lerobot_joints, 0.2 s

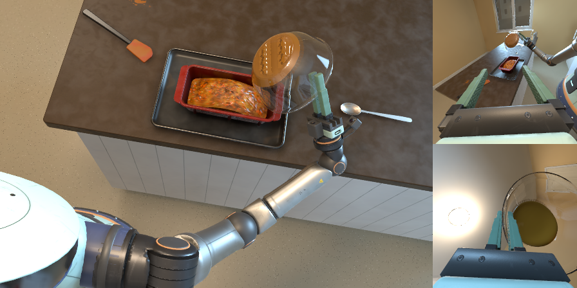R joints 27 25 40 68 -47 75 12, 507 -475 1186, 57 42 70, 49 51 -71, 10. L joints 17 45 31 133 -67 78 -17, 348 201 1234, 44 -88 -16, -90 -44 -3, 80. Torso joints 377. Camera -8 -280 1995, 37 0 -93, 16 -99 6
{"right_j1.pos": 26.7, "right_j2.pos": 24.8, "right_j3.pos": 40.3, "right_j4.pos": 68.3, "right_j5.pos": -47.1, "right_j6.pos": 75.0, "right_j7.pos": 11.6, "right_grip.pos": 12, "left_j1.pos": 17.4, "left_j2.pos": 44.8, "left_j3.pos": 31.0, "left_j4.pos": 132.5, "left_j5.pos": -66.8, "left_j6.pos": 78.3, "left_j7.pos": -16.6, "left_grip.pos": 100, "t1.pos": 376.8}

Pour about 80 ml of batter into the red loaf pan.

{"right_j1.pos": 27.0, "right_j2.pos": 22.8, "right_j3.pos": 41.6, "right_j4.pos": 67.2, "right_j5.pos": -45.3, "right_j6.pos": 74.0, "right_j7.pos": 11.8, "right_grip.pos": 0, "left_j1.pos": 17.2, "left_j2.pos": 44.7, "left_j3.pos": 31.4, "left_j4.pos": 132.6, "left_j5.pos": -66.6, "left_j6.pos": 78.5, "left_j7.pos": -16.7, "left_grip.pos": 100, "t1.pos": 377.1}
